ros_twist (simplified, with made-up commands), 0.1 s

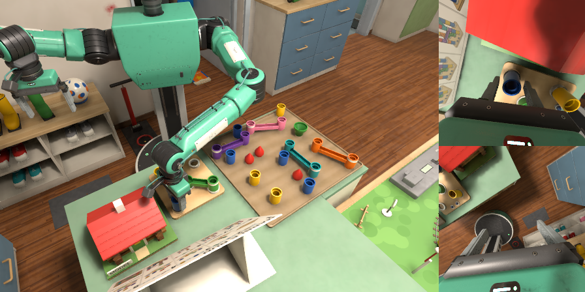R 451 -353 1071, 0 0 -100, 0 -100 0, 110. L 691 -32 821, 1 -2 -100, -87 -49 0, 54. Base. Camera 1192 1 1561, -68 15 -71, 23 97 -1

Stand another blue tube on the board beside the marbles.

right_twist: {linear: {x: 0.000, y: 0.000, z: 0.000}, angular: {x: 0.00, y: 0.00, z: 0.00}}
right_gripper: {position: 0.110}
left_twist: {linear: {x: -0.005, y: -0.008, z: 0.088}, angular: {x: 0.00, y: 0.00, z: 0.00}}
left_gripper: {position: 0.054}
cmd_vel: {linear: {x: 0.000, y: 0.000}, angular: {z: 0.00}}
